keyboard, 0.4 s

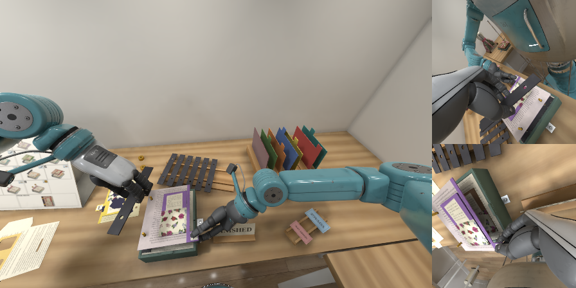R -51 440 125, -89 8 -45, 4 100 8, 0, tips 16 41 124, 21 53 125, 5 53 125. L -193 327 172, 2 100 0, -98 3 17, 20, tips 14 -29 125, 21 -65 125, 4 -65 125. Base. Head -7 44. Camera 550, 0 69 72, 100 0 0

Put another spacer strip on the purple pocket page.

R> a2 f8 l5 L> x15
